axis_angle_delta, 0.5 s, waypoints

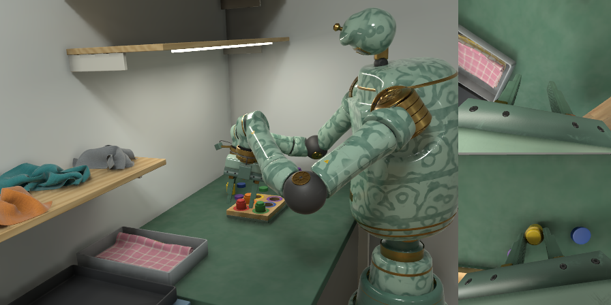R 560 -328 39, 25 -1 -97, -6 -100 -1, 33. L 470 164 151, 21 0 -98, -98 0 -21, 51. Base. Camera 331 1336 579, 13 -96 -24, -99 -12 -5

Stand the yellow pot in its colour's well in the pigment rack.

right position: -1.1 1.2 2.6; gripper: 2.7
left position: 0.0 0.0 0.0
base: 0.0 0.0 0.0
